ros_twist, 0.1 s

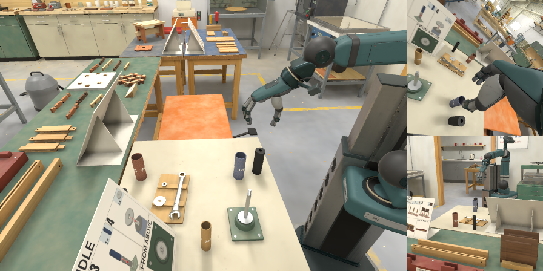R 152 -427 315, 0 0 -100, 18 -98 0, 54, tips 15 12 124, 21 81 126, 4 82 125. Base. Camera 762 -353 695, -74 -32 -59, -39 92 -1

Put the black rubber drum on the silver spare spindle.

twist: {linear: {x: -0.117, y: -0.002, z: -0.171}, angular: {x: 0.00, y: -0.01, z: -0.27}}
gripper: {position: 0.055}
thumb: {thumb_x: 0.000, thumb_y: 0.000, thumb_z: 0.000}
index: {index_x: 0.000, index_y: 0.000, index_z: 0.000}
middle: {middle_x: 0.000, middle_y: 0.000, middle_z: 0.000}
cmd_vel: {linear: {x: 0.000, y: 0.000}, angular: {z: 0.00}}
